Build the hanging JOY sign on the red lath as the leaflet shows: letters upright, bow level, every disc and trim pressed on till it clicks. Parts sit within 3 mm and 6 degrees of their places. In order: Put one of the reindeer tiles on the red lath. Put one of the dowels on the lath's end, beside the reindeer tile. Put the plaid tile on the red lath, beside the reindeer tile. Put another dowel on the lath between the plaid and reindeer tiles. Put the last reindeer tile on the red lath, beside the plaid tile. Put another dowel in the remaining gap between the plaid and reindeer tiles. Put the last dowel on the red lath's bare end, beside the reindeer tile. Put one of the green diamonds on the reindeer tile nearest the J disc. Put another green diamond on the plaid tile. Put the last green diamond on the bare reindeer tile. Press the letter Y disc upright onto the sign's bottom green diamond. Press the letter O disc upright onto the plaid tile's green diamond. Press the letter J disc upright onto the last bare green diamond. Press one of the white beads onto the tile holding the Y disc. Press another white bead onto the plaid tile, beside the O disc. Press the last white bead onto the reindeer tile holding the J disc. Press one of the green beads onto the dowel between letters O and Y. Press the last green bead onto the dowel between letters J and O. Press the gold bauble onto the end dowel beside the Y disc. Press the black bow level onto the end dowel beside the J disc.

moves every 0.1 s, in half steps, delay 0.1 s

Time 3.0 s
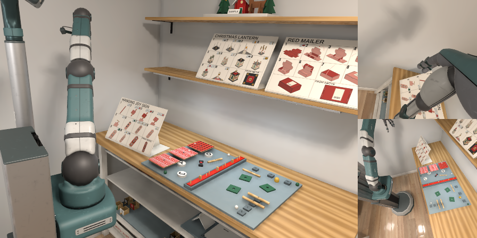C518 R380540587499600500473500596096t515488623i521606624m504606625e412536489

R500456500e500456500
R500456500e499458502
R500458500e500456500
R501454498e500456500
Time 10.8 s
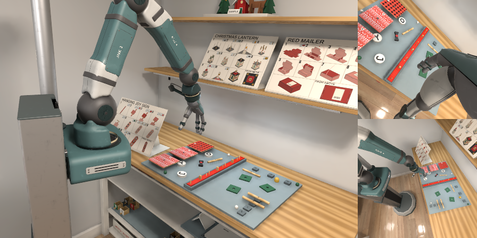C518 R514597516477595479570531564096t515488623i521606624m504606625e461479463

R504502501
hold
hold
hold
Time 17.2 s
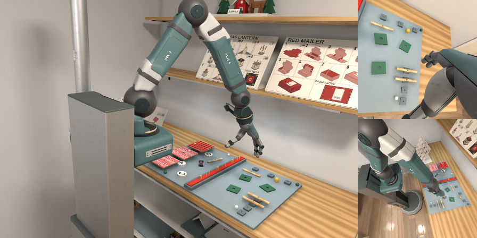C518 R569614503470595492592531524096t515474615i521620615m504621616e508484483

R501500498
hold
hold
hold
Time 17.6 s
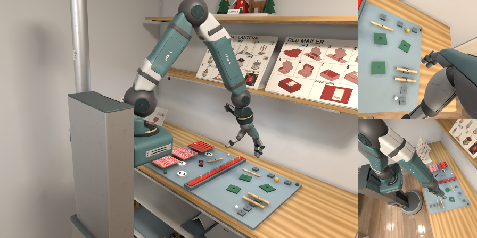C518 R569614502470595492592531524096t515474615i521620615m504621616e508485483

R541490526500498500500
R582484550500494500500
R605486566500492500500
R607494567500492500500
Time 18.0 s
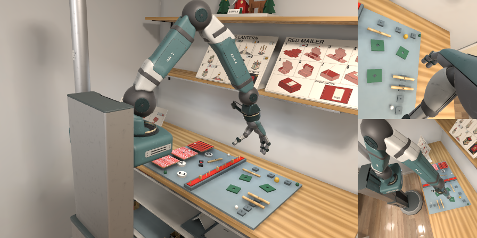C518 R583612510470595491591532527096t515473615i521620615m504621616e515489487

R605496566501494498500
R603498565501494498500
R605502566501494498500
R607506567501494498500
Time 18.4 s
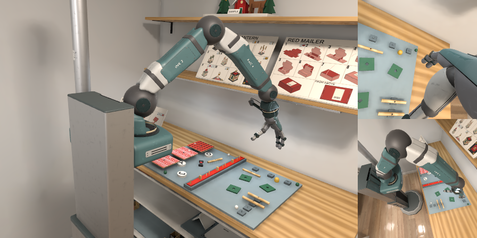C518 R604612524470595489590532531096t515473615i521620615m504621616e527501493

R605512566501496498500
R594516561501496498500
R559514538
R524506514
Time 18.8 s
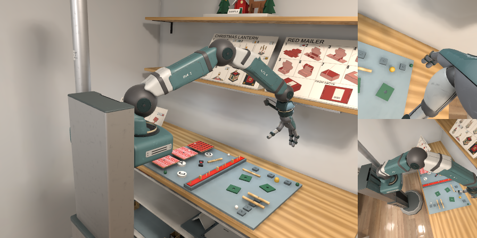C518 R623614535470595488588532534096t515473615i521621615m504621616e538519499

hold
R498498499
hold
hold
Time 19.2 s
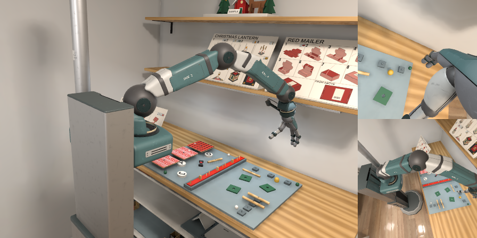C518 R623614536471595489589531534096t515473615i521621615m504621616e538519499

hold
R499500502
hold
hold
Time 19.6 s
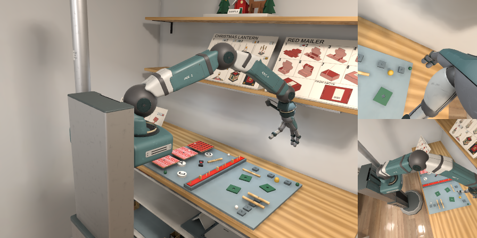C518 R623614536471595489589531534096t515473615i521621615m504621616e538519500

hold
hold
R458492529501492496500
R416488558504484491500
R390488574505480489500
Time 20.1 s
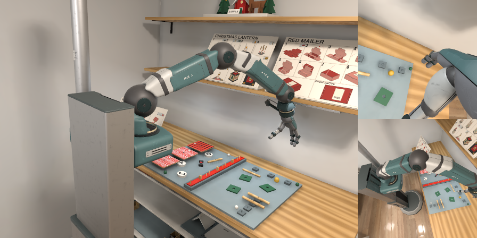C518 R618614540473596489588529537096t515473615i521621615m504621616e533513502

R387494575505480489500
R391502575506480492500
R391506575506478492500
R389510579506476492500
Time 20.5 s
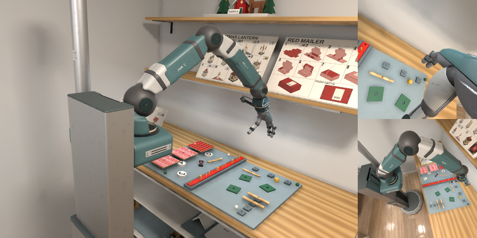C518 R596613554482598489584521551096t515473615i521621615m504621616e521502506

R387512577507476490500
R389516576507476493500
R391520575507476493500
R391526575507476493500
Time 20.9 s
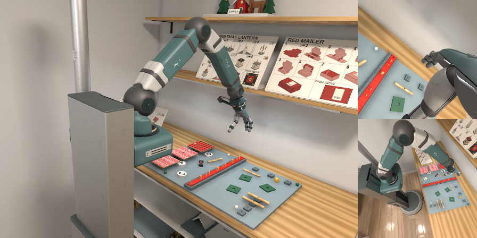C518 R574616570491599491575512565096t515473615i521621615m504621616e512497513

R391532575510476492500
R394540575509476494500
R400552569509476494500
R414574560508480496500
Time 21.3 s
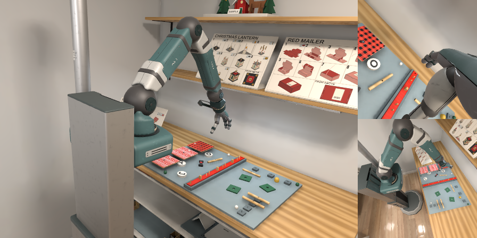C518 R553623585497600496562504578096t515473615i521621615m504621616e505500521

R432588545507484497500
R460564526
R483526510
hold
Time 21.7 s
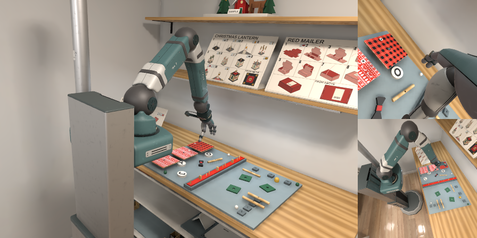C518 R542637592500600499555501584096t515473615i521621615m504621616e505508530

hold
hold
hold
hold
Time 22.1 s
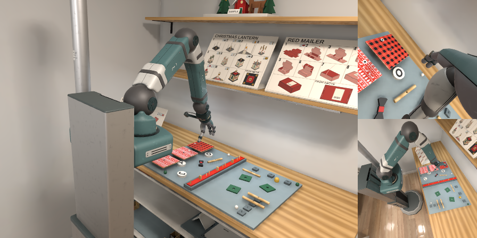C518 R541637592500600500555500583096t515473615i521621615m504621616e505508530

R500498500
hold
hold
hold
R468504487488496506500
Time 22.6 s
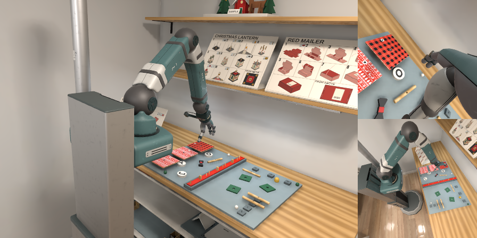C518 R541637592500600500555500583096t515473615i521621615m504621616e505508530

R438514476479492512500
R432536475478490514500
R444562478480492511500
R463580486487494508500
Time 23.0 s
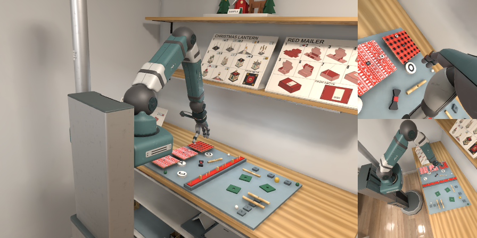C518 R530642588492599487550515585096t515473615i521621615m504621616e502509533

R479582492491496506500
R488556496
hold
hold
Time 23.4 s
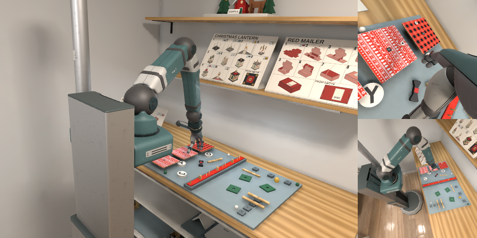C518 R526655586490598481547522585096t515473615i521621615m504621616e504517538

hold
R500500500
hold
R500510500
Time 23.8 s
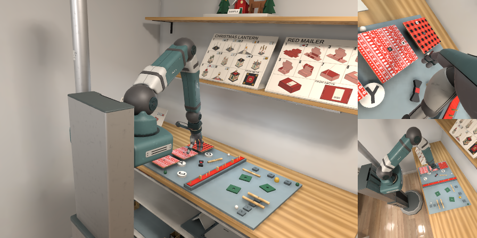C518 R526655586490598481547521585096t515473615i521621615m504621616e504517538

R500526500
R502536501
R502534501
R500530500
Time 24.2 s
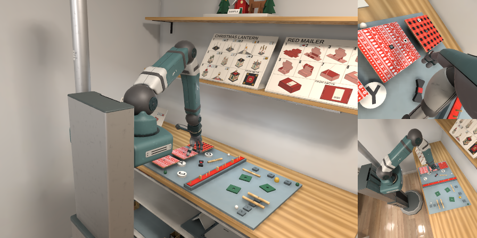C518 R526661586490598481547521585096t515473615i521621615m504621616e505522540

R500528500
R498522503
R495512511500498500500
R496502519
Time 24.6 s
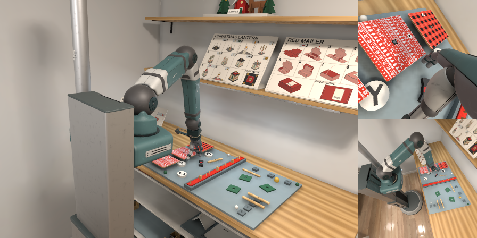C518 R526666587490598481547521586096t515473615i521621615m504621616e505526542

R501498523500498500500
R504498525
R503500524500498500500
R502500521
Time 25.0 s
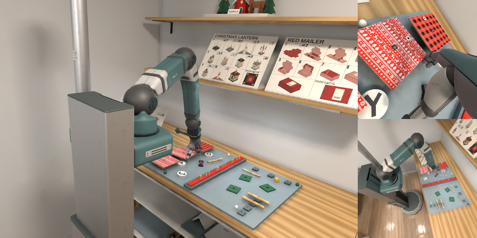C518 R526666592490598481546522586096t515473615i521621615m504621616e505528543

R502500518501498498500
R500500517
R499500516500498500500
R498500513500498500500
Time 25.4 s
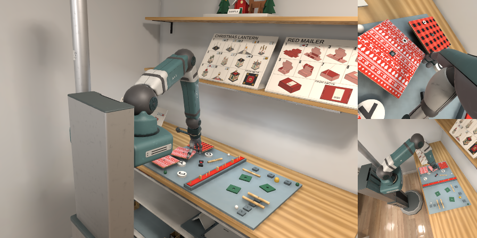C518 R526666595490598481545521587096t515473615i521621615m504621616e504529544

hold
R502496501
R507488497500502500500
R507474497
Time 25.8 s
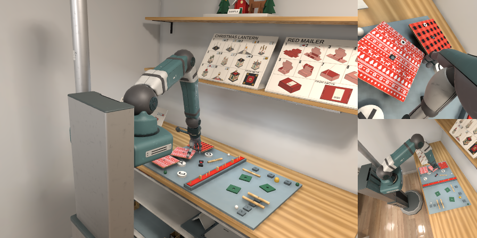C518 R527665597490598481544521587096t515473615i521621615m504621616e504529544

R504454498
R484450513505496496500
R454462538516486491500
R430488558524480487500
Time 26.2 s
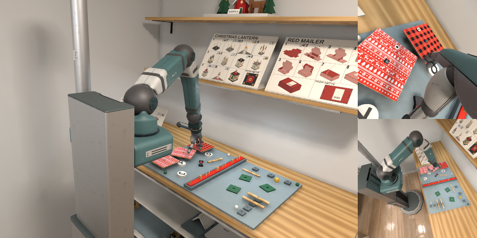C518 R525657598492598484543518588096t515473615i521621615m504621616e500522542

R421518564525478488500
R437528549520484492500
R467518526511492495500
R490504508
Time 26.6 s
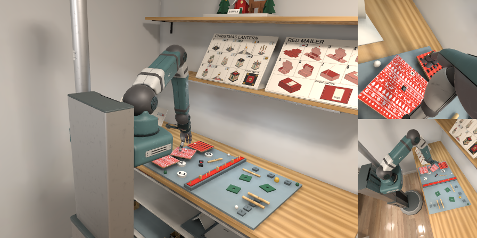C518 R512659610501600498532501595096t515473615i521621615m504621616e494527547

hold
hold
R500500500500500500500
R497504500
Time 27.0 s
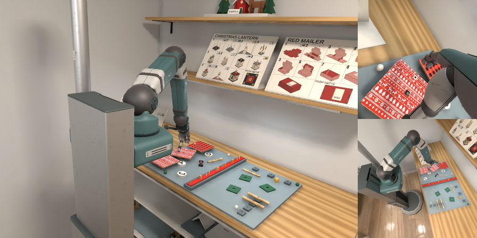C518 R512660610501600499532500595096t515473615i521621615m504621616e494527547

R485522504500496500500
R474540506500494500500
R479542505
R491532503
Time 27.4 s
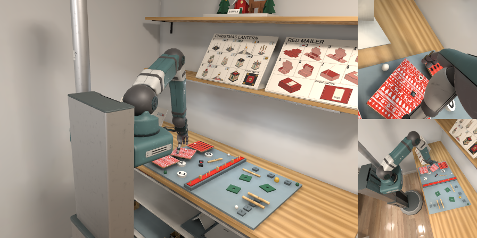C518 R508665611501600499529501596096t515473615i521621615m504621616e492532550

R497526500
R500524500
R500516500
hold
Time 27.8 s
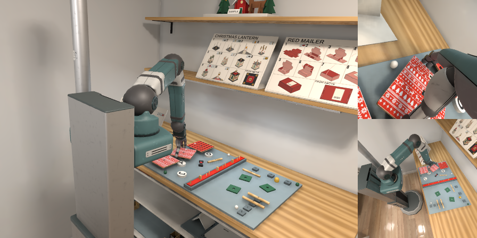C518 R508670611501600499529501596096t515473615i521621615m504621616e493536551

hold
hold
hold
Rt500503502i500494504m500495504
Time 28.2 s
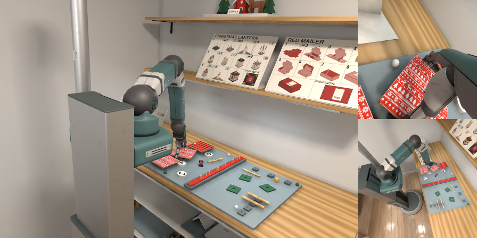C518 R508671611501600499529500596096t515473615i521621615m504621616e493536551

Rt500505503
Rt500505503i500494504m500495504
Ri500498501m500500499
Rt500507503i500495502m500499499
Rt500511504i500491503m500498499
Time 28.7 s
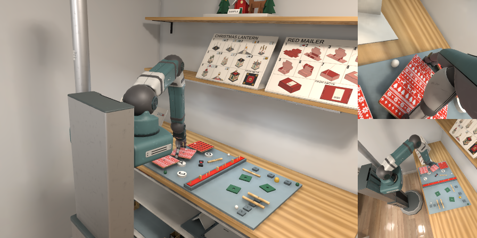C518 R508671611501600499529500596096t515478617i521616618m504615619e493536551

hold
R502500501t500512504i500490504m500496501
hold
R502498501i499490504m500498501
hold
R502500501
hold
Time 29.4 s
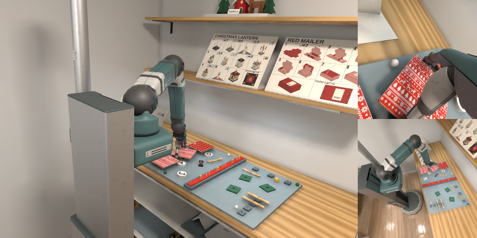C518 R508670611501600499529500596096t516479618i521616618m504613620e493536551

hold
R500492503
R500482503
R500470500t498509503m500498501
R503462492
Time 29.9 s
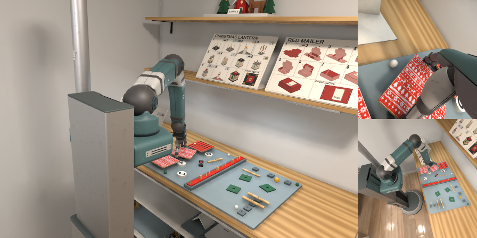C518 R508668611501600500529500596096t516479618i521616618m504613620e493533550

R513462453500506500500
R525466408500510500500
R532474384500514500500
R537484377498516499500
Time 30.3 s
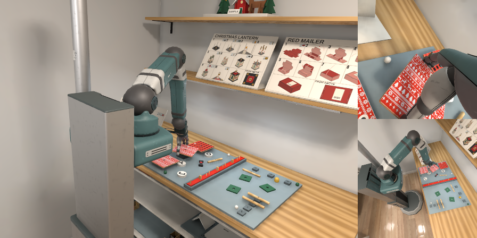C518 R512661599501600500534500594096t515479618i521616618m504613620e496523545

R537492377498516499500
R537496377498518499500
R538498375498520499500
R540500377498522499500t499508503i500489505
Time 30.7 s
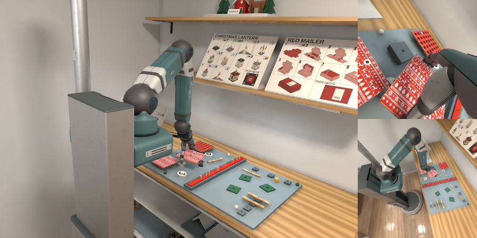C518 R519659574502600500545499589096t515479618i521616618m504613620e505518538

R540504377498524499500
R539508378498526499500
R533520396498524499500
R526528421498520499500
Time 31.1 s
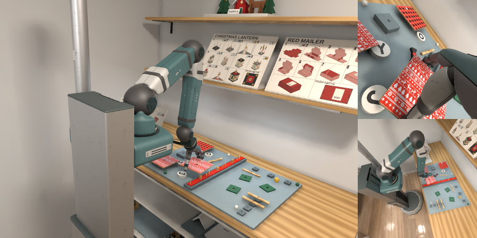C518 R526660550502600499560499580096t514479618i521616619m504613621e517520531

R515522454
R508508481
Rt501508503i499489504
hold
